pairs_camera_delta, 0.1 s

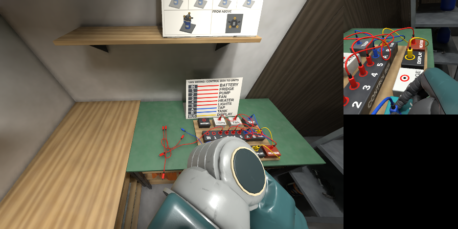R 321 204 670, 7 1 100, 100 2 -7, 0, tips 16 35 124, 16 56 125, 7 45 63, -10 43 56, -22 42 51. Base. Head -54 49. Camera 1521, 0 -66 -75

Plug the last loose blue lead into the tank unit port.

position x=+0 y=-1 z=+1 rotation rx=-0.2 ry=-0.2 rz=+0.2 grip=-1 thumb thumb_x=+0 thumb_y=-1 thumb_z=+0 index index_x=+0 index_y=+1 index_z=+0 middle middle_x=+0 middle_y=+0 middle_z=+0 ring ring_x=+0 ring_y=+0 ring_z=+0 little little_x=+0 little_y=+0 little_z=+0
